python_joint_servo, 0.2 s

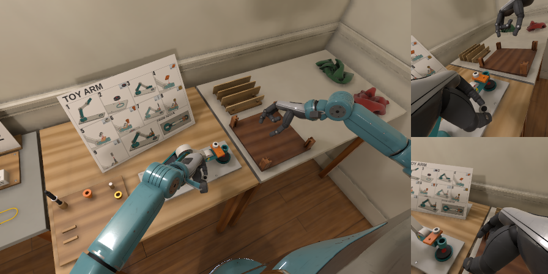R joints 19 45 -19 108 57 -54 38, 489 -218 185, 0 57 -82, 100 -1 0, 29, tips 15 16 124, 15 77 125, 7 44 74. L joints 47 37 -67 100 62 -45 25, 439 49 125, -24 -35 -91, -82 57 0, 8, tips 15 -31 124, 16 -62 125, 7 -45 62. Torso joints 381. Base. Camera 181 235 771, 49 -33 -81, -47 -88 7
right.servo_j([0.327, 0.786, -0.339, 1.886, 1.000, -0.950, 0.656])
right.gripper.move(0.029)
right.move_thumb(0.015, 0.016, 0.124)
right.move_index(0.015, 0.077, 0.125)
right.move_middle(0.007, 0.044, 0.074)
left.servo_j([0.828, 0.652, -1.163, 1.739, 1.082, -0.780, 0.444])
left.gripper.move(0.008)
left.move_thumb(0.015, -0.031, 0.124)
left.move_index(0.016, -0.062, 0.125)
left.move_middle(0.007, -0.045, 0.062)
torso.move(0.381)
base.move(0.000, 0.000, 0.000)

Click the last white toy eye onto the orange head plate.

right.servo_j([0.325, 0.784, -0.340, 1.882, 1.002, -0.946, 0.652])
left.servo_j([0.947, 0.474, -1.207, 1.535, 1.245, -0.826, 0.245])
left.gripper.move(0.000)
left.move_thumb(0.016, -0.042, 0.120)
left.move_index(0.017, -0.051, 0.121)
torso.move(0.382)
